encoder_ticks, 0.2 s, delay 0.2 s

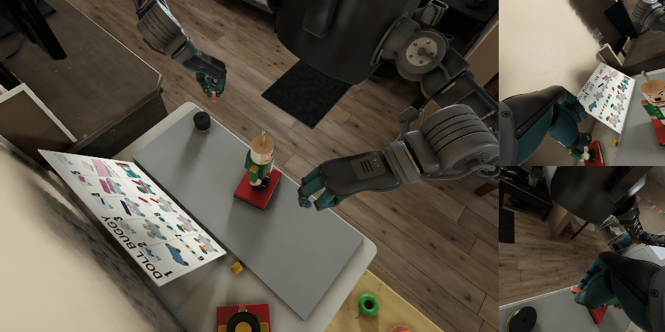R joints 76 59 -67 123 121 -82 -73, 357 -136 203, 13 11 -99, -69 73 -1, 0, tips 15 37 124, 16 58 125, 7 45 63, -10 43 56. L joints 44 75 -15 123 91 -67 0, 486 276 340, 29 -12 -95, -71 63 -30, 27, tips 15 -26 124, 24 -68 126, 6 -68 125, -10 -40 66. Torso joints 302. Base. Camera 716 308 817, -36 -31 -88, -67 74 2
2913,2719,1283,3445,3429,1111,1219,0,15,37,124,16,58,125,7,45,63,-10,43,56,2549,2901,1880,3452,3084,1289,2048,27,15,-26,124,24,-68,126,6,-68,125,-10,-40,66,302,0,0,2048

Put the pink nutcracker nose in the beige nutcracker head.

2966,2719,1291,3551,3356,1277,1489,0,16,48,120,18,47,121,7,45,64,-10,43,56,2548,2902,1881,3453,3084,1290,2048,28,15,-26,124,24,-68,126,6,-68,125,-10,-40,66,302,0,0,2048
